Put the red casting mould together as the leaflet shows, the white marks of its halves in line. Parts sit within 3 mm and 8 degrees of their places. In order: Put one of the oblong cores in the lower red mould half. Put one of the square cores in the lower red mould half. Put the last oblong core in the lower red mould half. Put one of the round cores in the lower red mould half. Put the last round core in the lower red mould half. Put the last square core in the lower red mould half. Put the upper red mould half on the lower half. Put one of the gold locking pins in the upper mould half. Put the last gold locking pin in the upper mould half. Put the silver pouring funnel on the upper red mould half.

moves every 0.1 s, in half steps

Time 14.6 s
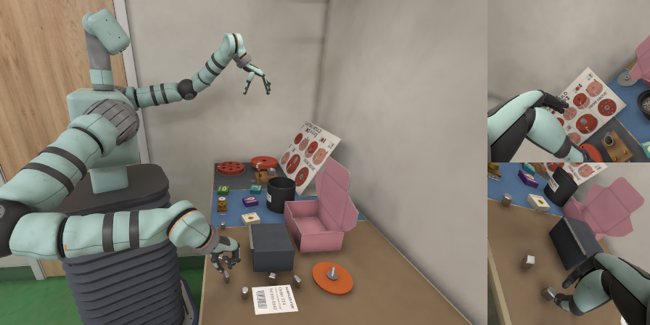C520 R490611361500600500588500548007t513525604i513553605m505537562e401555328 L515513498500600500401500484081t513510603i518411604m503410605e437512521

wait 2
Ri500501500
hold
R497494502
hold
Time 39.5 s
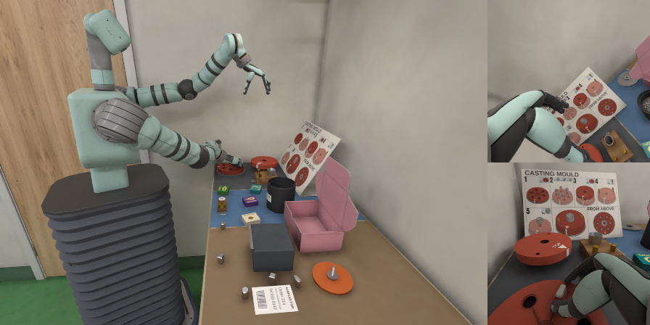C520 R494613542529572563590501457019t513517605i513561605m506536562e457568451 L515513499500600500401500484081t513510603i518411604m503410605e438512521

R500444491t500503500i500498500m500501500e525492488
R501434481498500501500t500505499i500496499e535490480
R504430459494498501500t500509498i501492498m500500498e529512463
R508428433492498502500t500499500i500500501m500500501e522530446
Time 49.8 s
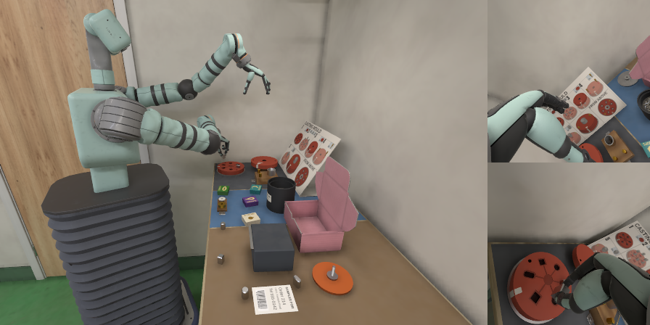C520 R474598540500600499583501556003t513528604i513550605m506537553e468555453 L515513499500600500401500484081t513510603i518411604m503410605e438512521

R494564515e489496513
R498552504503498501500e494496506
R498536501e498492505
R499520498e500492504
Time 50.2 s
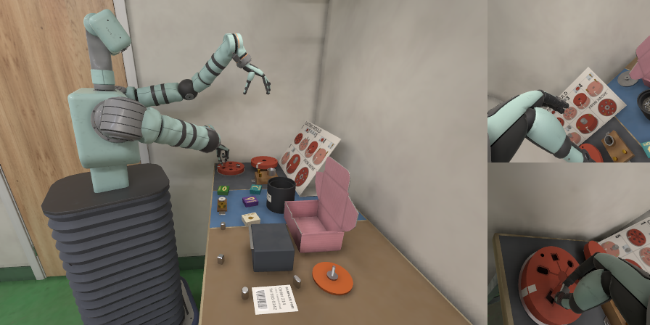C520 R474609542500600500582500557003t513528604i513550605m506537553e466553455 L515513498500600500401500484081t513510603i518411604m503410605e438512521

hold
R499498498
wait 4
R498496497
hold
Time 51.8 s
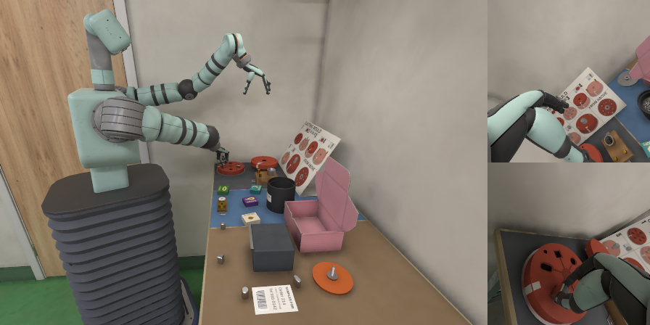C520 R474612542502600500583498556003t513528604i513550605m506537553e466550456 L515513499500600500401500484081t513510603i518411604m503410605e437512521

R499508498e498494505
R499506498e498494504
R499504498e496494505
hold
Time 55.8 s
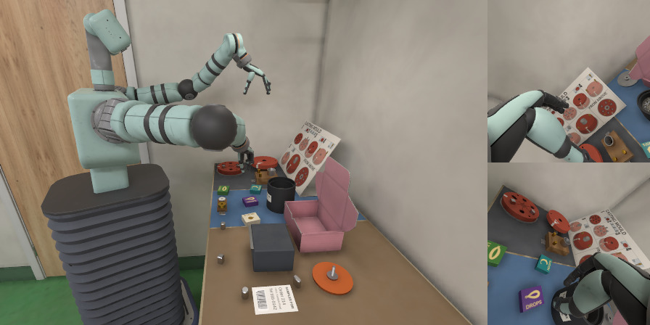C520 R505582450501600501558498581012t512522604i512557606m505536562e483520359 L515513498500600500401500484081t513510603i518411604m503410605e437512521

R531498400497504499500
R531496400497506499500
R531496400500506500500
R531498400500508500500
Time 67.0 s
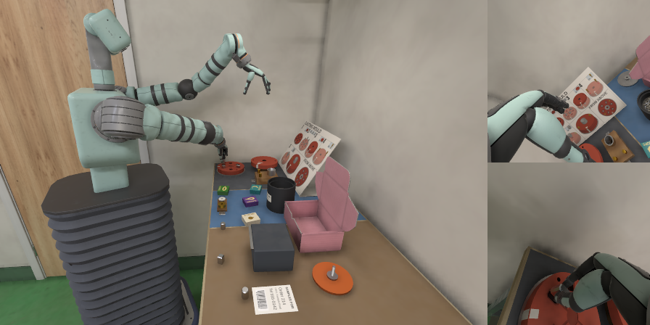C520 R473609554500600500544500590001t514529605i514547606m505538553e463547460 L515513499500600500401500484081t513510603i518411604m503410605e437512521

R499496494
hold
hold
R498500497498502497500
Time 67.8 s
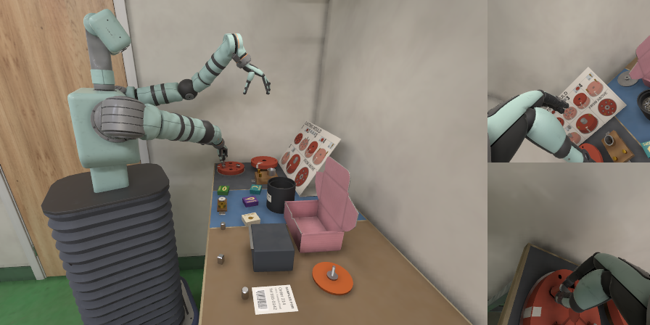C520 R473611553503600498547500588001t513529604i514548606m505538553e462547461 L515513499500600500401500484081t513510603i518411604m503410605e437512521

R501504497
R501504497
R498506497
R498508497
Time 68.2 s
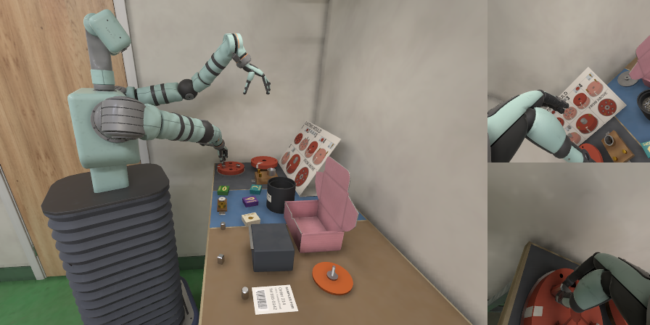C520 R473613553503600498547500588001t513530604i514548606m505538553e461547462 L515513498500600500401500484081t513510603i518411604m503410605e437512521

R498510497
Rt502510497
hold
hold
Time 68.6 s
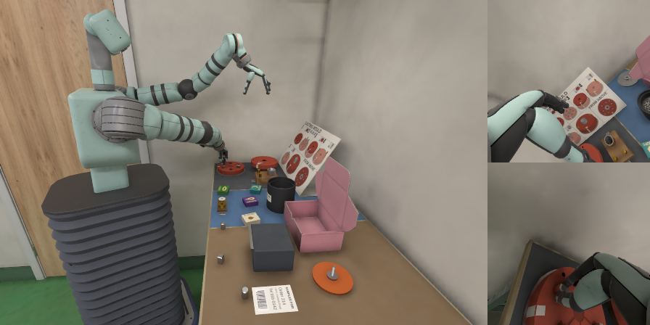C520 R473614553503600498547500589001t513529604i514548606m505538553e460548462 L515513499500600500401500484081t513510603i518411604m503410605e437512521

Rt501505498i501494498
R496494498t499500500i500501500
Rt500499500
Rt500499500i500502500
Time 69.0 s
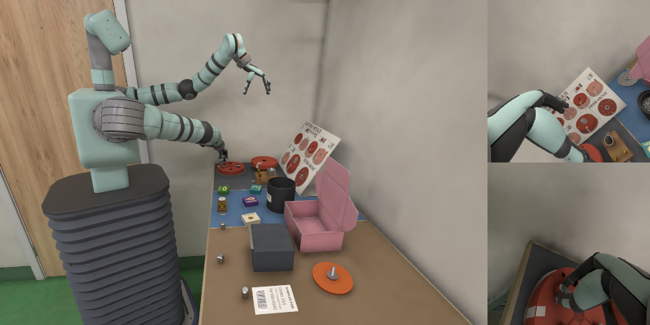C520 R473614553503600498547500589003t513528604i514550606m505538553e460548462 L515513499500600500401500484081t513510603i518411604m503410605e437512521

Rt500498500i500502500
Rt500497500i499502500
Rt500495500i499506500m500500502
Rt500496500i499505499m500499506
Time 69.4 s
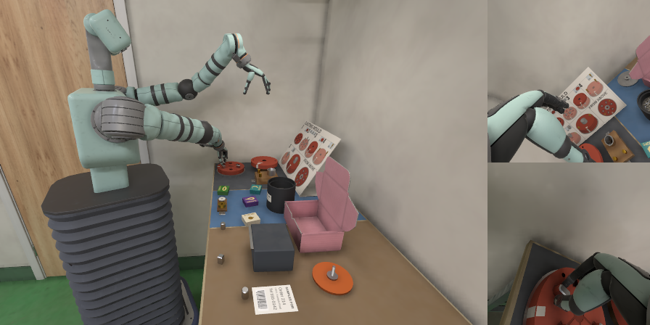C520 R473613553503600498547500589008t513525604i513554606m505538554e460548462 L515513498500600500401500484081t513510603i518411604m503410605e437512521

Rm500500505
Rm500500503
R498494497m500499503
R498484497m500499503
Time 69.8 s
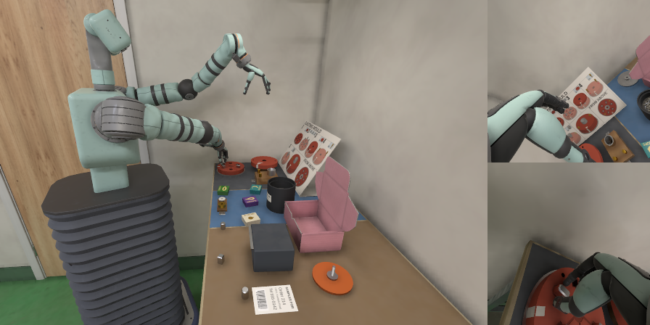C520 R473613553503600498547500588011t512523604i513556605m505537558e461547462 L515513499500600500401500484081t513510603i518411604m503410605e437512521

R498470497m500499503
R497456495m500500502e520472495
R498442492501500502500e530454492
R494430485502500503500m500501501e540448485
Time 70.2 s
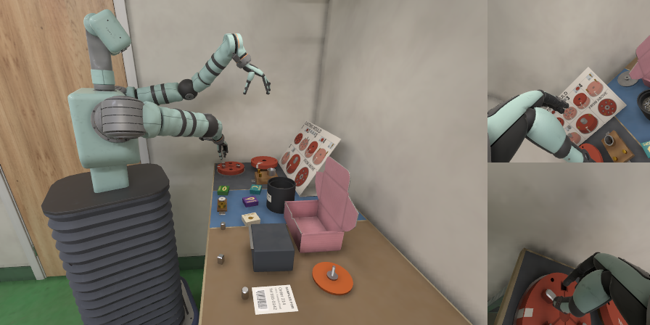C520 R473603552502600499547500588011t512523604i513556605m505536561e466541461 L515513499500600500401500484081t513510603i518411604m503410605e437512521

R493422479
R492424477502500503500
R490432478
R492444482
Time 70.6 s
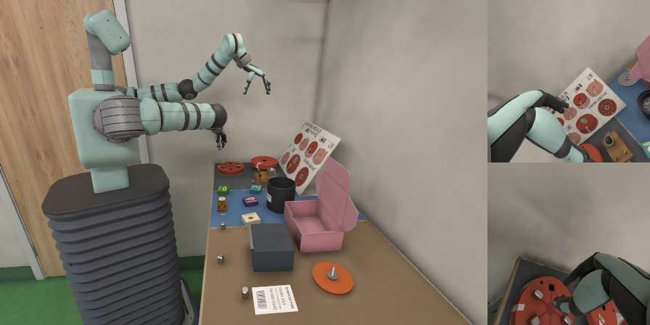C520 R471587548501600501547499588011t512523604i513556605m505537562e474531455 L515513498500600500401500484081t513510603i518411604m503410605e437512521

R494454485
R494468490501500502500
R496478493
hold
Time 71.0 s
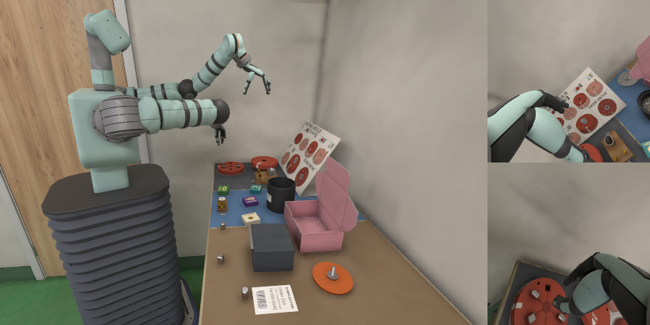C520 R471582546500600501547499588011t512523604i513556605m505537562e477527453 L515513498500600500401500484081t513510603i518411604m503410605e437512521

hold
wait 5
B500500499
B499497492
B497493480
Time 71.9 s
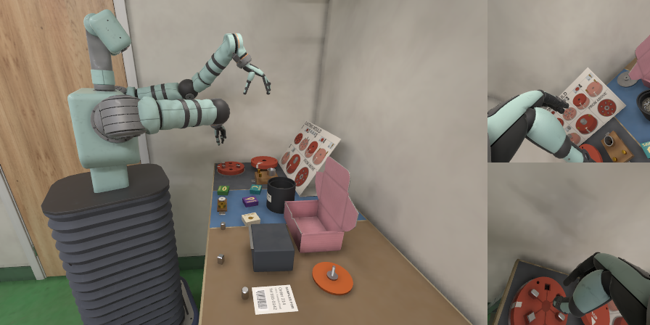C520 R472582545500600501548500588011t512523604i513556605m505537562e477527452 L515513497500600500401500485081t513510603i518411604m503410605e438512520

B495488467
B494484456
B492480446
R499496494 B490477437
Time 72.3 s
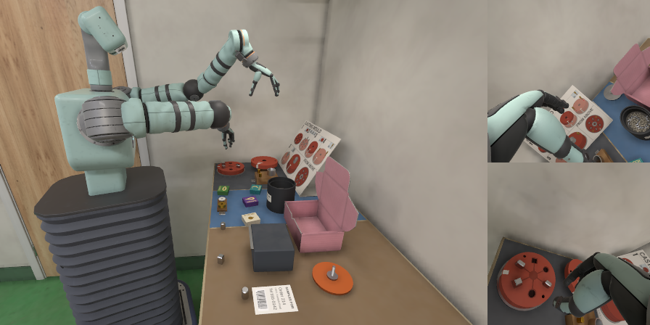C520 R485582525500600501559499581011t512523604i513556605m505537562e478526431 L522513472500600500400500498081t513510603i518411604m503410605e448512504

B489475431
B489474428
B489474427
B489474428
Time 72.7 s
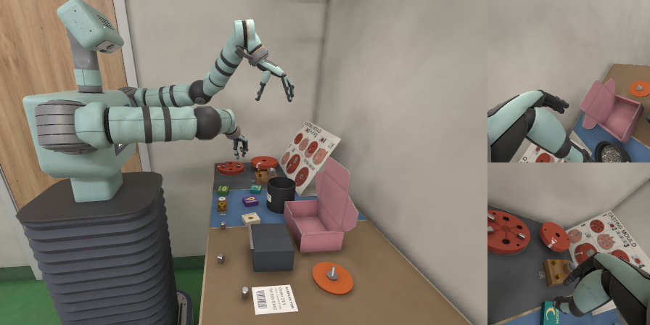C520 R498582493500600501573499568011t512523604i513556605m505537562e472526399 L524513433500600500402500518081t513510603i518411604m503410605e460512476

B489475432
B490477437
B492481446
B494484456
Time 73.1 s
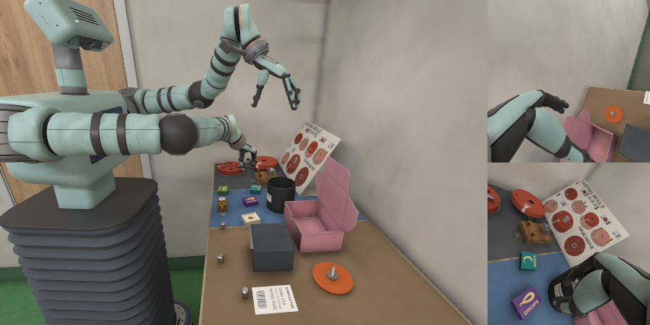C520 R506581453500600501586499550011t512523604i513556605m505537562e462527371 L518513388500600501408500539081t513510603i518411604m503410605e464512450

B495488468
B497493480
hold
hold
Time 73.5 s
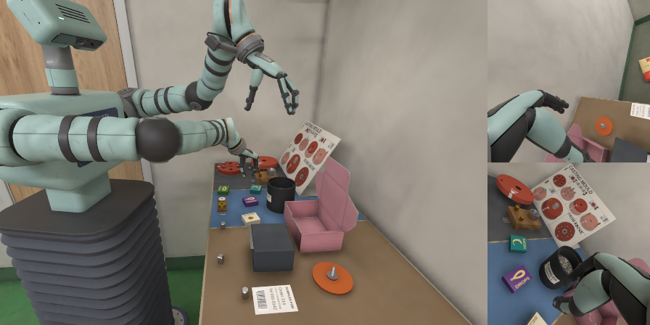C520 R506582441501600501590499544011t512523604i513556605m505537562e457527362 L514513376500600501411500545081t513510603i518411604m503410605e465512440

hold
hold
hold
R495496496500500500500
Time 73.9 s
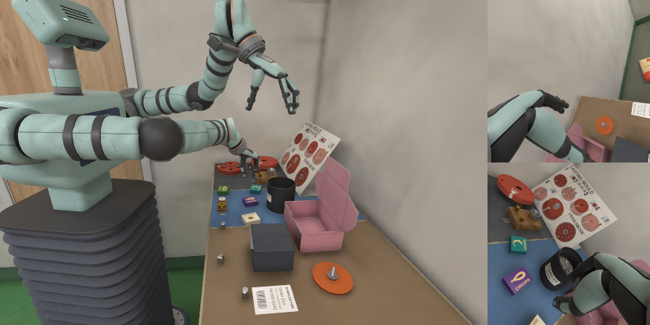C520 R507582442500600501590499544011t512523604i513556605m505537562e457527362 L515513377500600500411500545081t513510603i518411604m503410605e465512440

hold
hold
hold
hold
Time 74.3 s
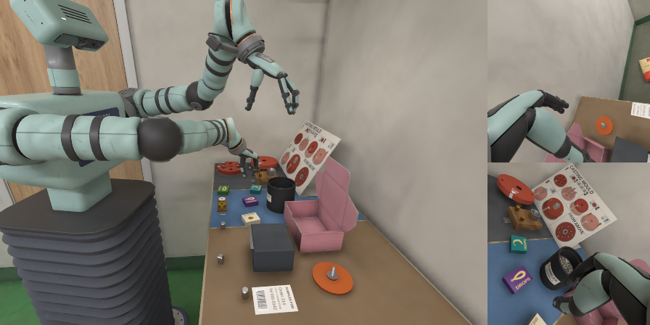C520 R507582441500600501590500544011t512523604i513556605m505537562e457527362 L514513377500600500411500545081t513510603i518411604m503410605e465512440

Li499500500m500507500
Li497500500m500525495
Li496500500m501545478
Li496500500m502545461
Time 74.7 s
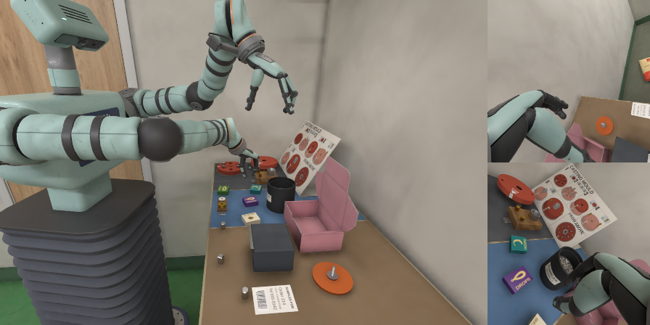C520 R506582441500600501590500544011t512523604i513556605m505537562e457527362 L514513377500600500411500545075t513510603i515411604m504435600e465512440

Lm501528463
Lm500510477
Lm501502494
Lm500501497
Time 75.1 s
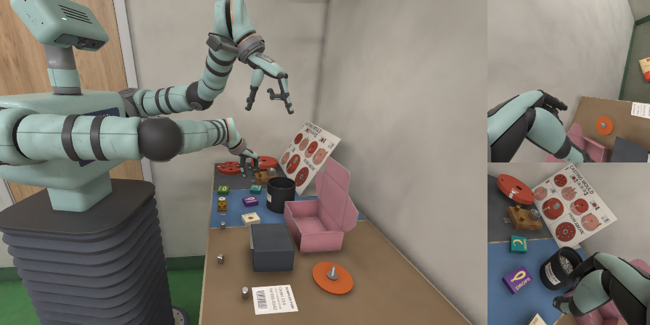C520 R507582441500600501590500544011t512523604i513556605m505537562e457527362 L514513377500600500411500545060t513511603i513412604m505463565e465512441

R495496496 Lt500497501i500504501
R495494482 Lt500492501i500509501
R492490465500502500500 Lt500489501i500512501
R487486448500504500500 Lt500488500i500508499
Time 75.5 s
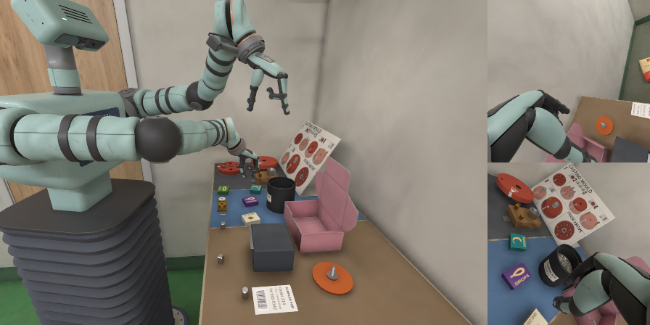C520 R506581439500600501590499544011t512523604i513556605m505537562e457526358 L514513377500600500411500545051t513506604i513420607m505464563e465512441

R484484431500506500500 Lt500489500
R484480415500510500500 Lt500488500i500505499
R482478402498514501500 Lt500487500i500510500
R479478397499516503500 Lt500488500i500512500
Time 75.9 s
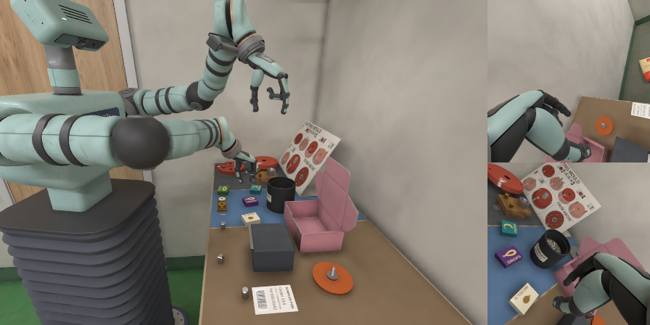C520 R503577419501600501593499537011t512523604i513556605m505537562e456522340 L514513377500600500411500545031t513490605i513430605m505464563e465512441

R478478395499516503500 Lt500491499i500510499m500500499
R479476394498516501500e469474412 Lt500502500i500501500m501500500
R480476396498516501500e465472421 Lt500499500i500502500
R480476396498516501500e457474421 Lt501492498i501510498m500500499
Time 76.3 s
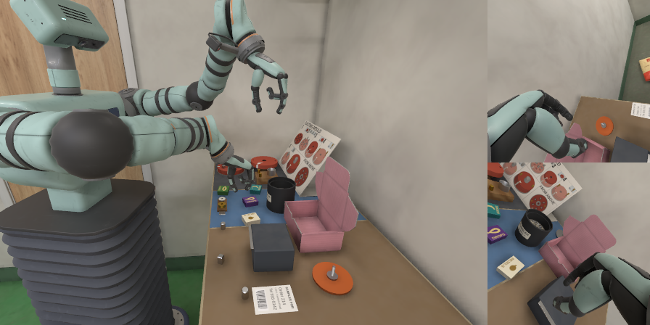C520 R499573396501600501597499525011t512523604i513556605m505537562e449517320 L514513377500600500411500545022t513485604i513437605m506464562e465512441

R480476396498516501500 Lt502476493i503525492m500500497
R480478399498516501500 Lt500498500i500502500m499500500
R480476399499516503500 L497500502t499506502i499492502m500500501
R480476396499516503500 L495512498
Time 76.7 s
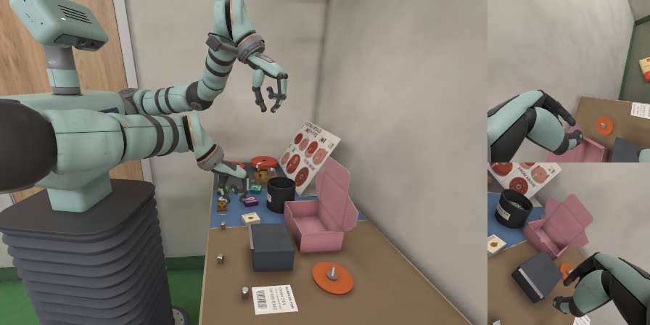C520 R495569372500600501599499513011t512523604i513556605m505537562e437512303 L514514376500600500411500545008t513475603i514447604m505464562e465512441

R481476398498516501500 L492528493
R481478398498516501500 L489546488500502500500
R481478398500516500500 L487562485500506500500
R480476399500516500500 L485580481500508500500e508546514
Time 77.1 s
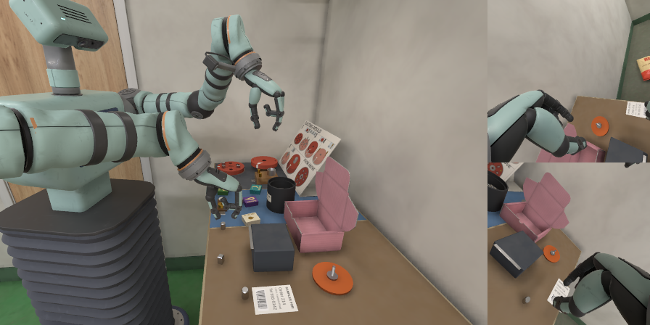C520 R491564349500600501600499501011t512523604i513556605m505537562e421509290 L513524373500600501412500547018t513482605i513440605m505464562e466521441

R481476401498516501500 L484592477498508501500
R483478409498514501500 L484598477498508501500
R483480418498512501500 L483598478500508500500
R487484432498508501500 L483598478500508500500
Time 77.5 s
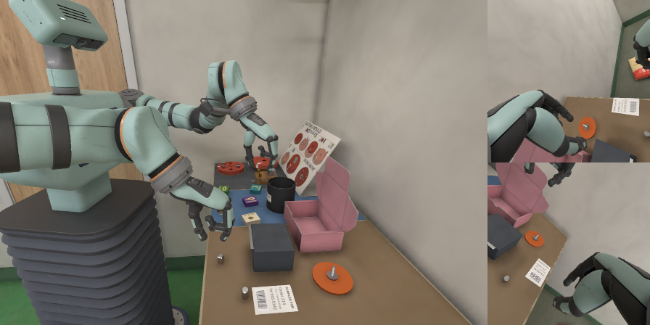C520 R487560328500600501600500490011t512523604i513556605m505537562e405506284 L510546367500600501415500552018t513482605i513440605m505464562e466534443

R488486447498504501500 L484600475498510501500
R492488461 L484600477500510500500
R493492476 L484598477500508500500
R497494490 L484598477498508501500
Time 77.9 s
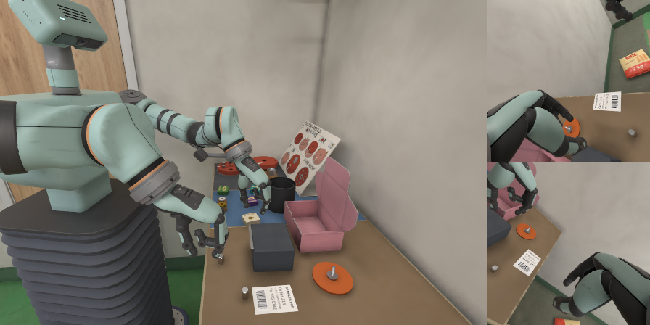C520 R485558318500600500599500489011t512523604i513556605m505537562e399505282 L506569361500600501419500558018t513482605i513440605m505464562e462546442

L484598475498510501500
L484598477499510498500e481532488
L483596478499508498500e490514490
L485590481498508501500e496498489
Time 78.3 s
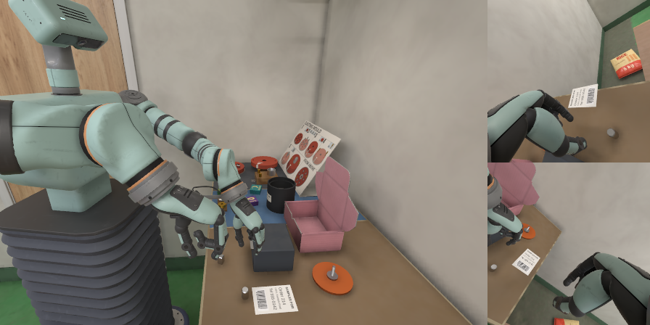C520 R485558317500600500599500489011t512523604i513556605m505537562e398505282 L503592355500600500423500564018t513482605i513440605m505464562e459553440

L489580485498506501500e496492484
L492564491500504500500e492494482
L494550497e490498483
L496536500e492500486
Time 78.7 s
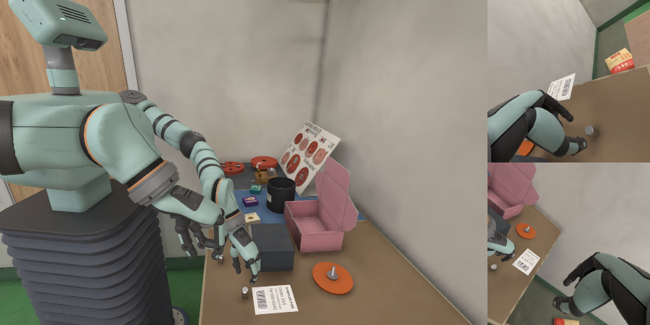C520 R485558317500600500599500489011t512523604i513556605m505537562e398505282 L502608352500600501425500566018t513482605i513440605m505464562e457552436

L497522502e493498488
L498508504
hold
hold
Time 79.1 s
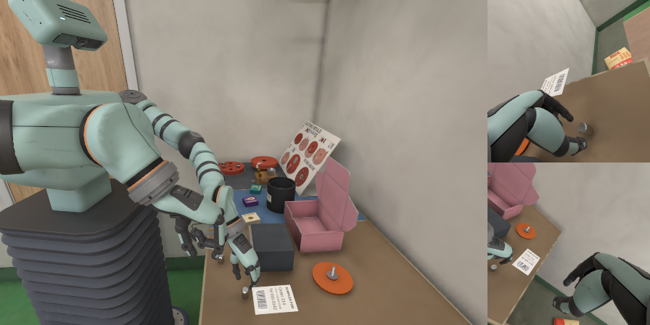C520 R485558317500600500599500489011t512523604i513556605m505537562e399505282 L502612352500600501425500566018t513482605i513440605m505464562e457552435

hold
hold
R498496504
R498496505 L496494505
L496492505
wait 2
